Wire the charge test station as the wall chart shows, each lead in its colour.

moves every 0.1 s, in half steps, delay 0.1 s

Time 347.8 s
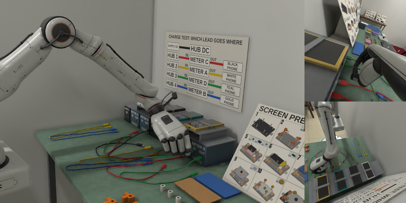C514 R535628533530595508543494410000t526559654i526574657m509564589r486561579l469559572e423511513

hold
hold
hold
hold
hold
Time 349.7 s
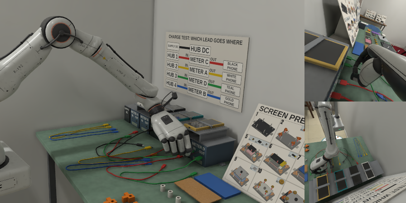C514 R535628533530595508543494410000t526559654i526574657m509564589r486561579l469559572e423511513

hold
hold
hold
hold
hold
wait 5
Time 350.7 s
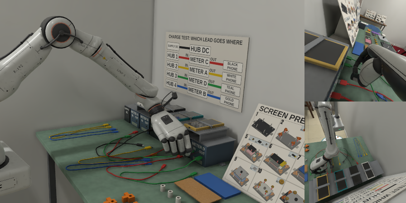C514 R535628533530595508543494410000t526559654i526574657m509564589r486561579l469559572e423511513

hold
hold
hold
hold
hold
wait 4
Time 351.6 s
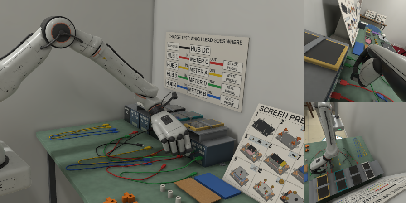C514 R535628533530595508543494410000t526559654i526574657m509564589r486561579l469559572e423511513

hold
hold
hold
hold
hold
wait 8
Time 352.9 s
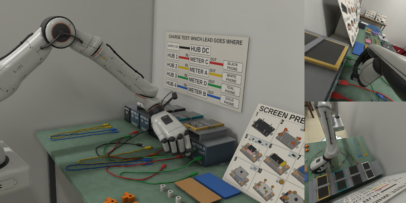C514 R535628533530595508543494410000t526559654i526574657m509564589r486561579l469559572e423511513

hold
hold
hold
hold
hold
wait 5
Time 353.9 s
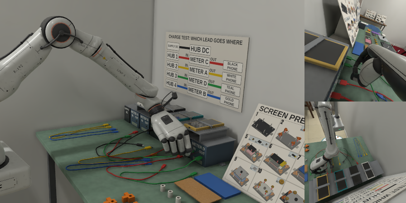C514 R535628533530595508543494410000t526559654i526574657m509564589r486561579l469559572e423511513

hold
hold
hold
hold
hold
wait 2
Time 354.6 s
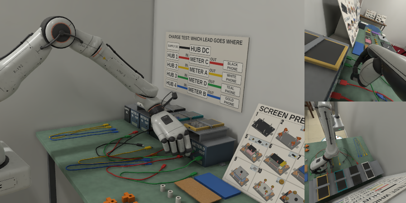C514 R535628533530595508543494410000t526559654i526574657m509564589r486561579l469559572e423511513

hold
hold
hold
hold
hold
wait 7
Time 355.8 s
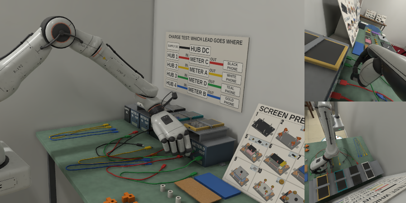C514 R535628533530595508543494410000t526559654i526574657m509564589r486561579l469559572e423511513

hold
hold
hold
hold
hold
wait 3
